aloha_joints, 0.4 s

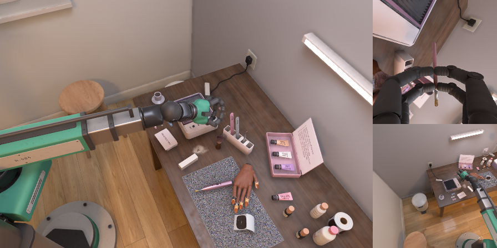R joints 70 60 70 18 -32 -53, 367 -757 831, 45 -74 -50, 67 -9 73, 0, tips 18 -8 128, 18 6 128, -18 10 131, -18 -8 131. Torso joints 624. Camera -312 -657 1690, 58 3 -82, 6 -100 0
[1.224, 0.060, 0.070, 0.321, -0.557, -0.929, 0.00, 0.018, -0.008, 0.128, 0.018, 0.006, 0.128, -0.018, 0.010, 0.131, -0.018, -0.008, 0.131, 0.624]

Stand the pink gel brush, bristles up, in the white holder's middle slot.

[1.250, 0.055, 0.065, 0.393, -0.534, -1.302, 0.00, 0.018, 0.002, 0.121, 0.018, -0.008, 0.117, -0.018, -0.011, 0.115, -0.018, 0.013, 0.115, 0.624]
